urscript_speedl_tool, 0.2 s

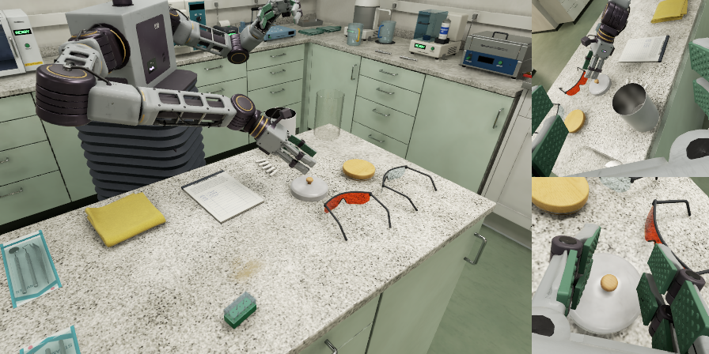R 112 503 864, 81 57 -11, -13 -1 -99, 47. L 39 214 1325, -24 40 -89, -93 18 33, 112. Camera 608, 0 54 84, 100 0 0

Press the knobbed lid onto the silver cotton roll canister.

speedl(in_tool([-0.050, 0.004, 0.088, 0.00, 0.00, 0.00]), a=5) # right
rq_move(160) # right
speedl(in_tool([0.000, 0.000, 0.000, 0.00, 0.00, 0.00]), a=5) # left
rq_move(0) # left
